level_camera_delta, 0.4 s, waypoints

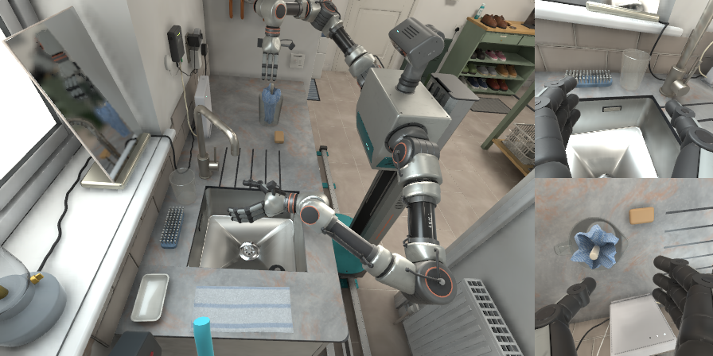R 46 505 1129, 0 99 -13, -4 -13 -99, 71, tips 0 -44 145, 23 44 147, 0 44 147, -23 44 147. L -34 651 542, -94 23 26, 25 -8 96, 108, tips 0 62 146, 23 -64 147, 0 -64 147, -23 -64 147. Base. Camera 780, 5 71 70, 100 -7 0

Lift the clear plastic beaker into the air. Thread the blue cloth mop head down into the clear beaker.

R508508523499501500486t500509500i500492500m500492500r500492500 L421520533492513503491t500500500i500504500m500504500r500504500 B500500500
